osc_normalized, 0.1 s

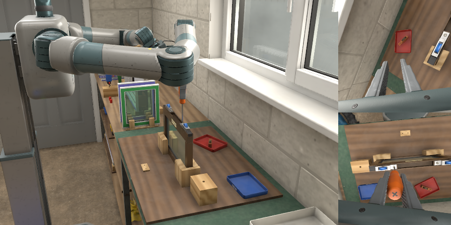R 544 -194 374, -3 2 -100, 25 97 1, 27. L 610 102 354, 53 -14 -83, -75 -52 -40, 30. Base. Camera 122 -1388 782, 27 89 -36, 95 -30 -1

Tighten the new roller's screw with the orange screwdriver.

[0.000, 0.000, 0.000, 0.001, 0.001, 0.292, 1.00, 0.000, 0.000, 0.000, 0.000, 0.000, 0.000, 0.53, 0.000, 0.000, 0.000]
